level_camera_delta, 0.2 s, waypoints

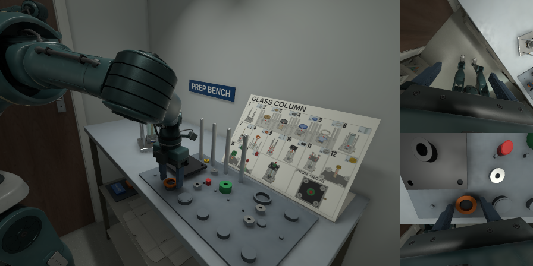R -81 379 562, 0 100 0, 79 0 -61, 62. L -614 73 873, 0 100 0, 97 0 -25, 110. Base. Camera 412, 1 36 93, 100 -3 0

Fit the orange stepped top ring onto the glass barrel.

R500500500500500500498 L500500500
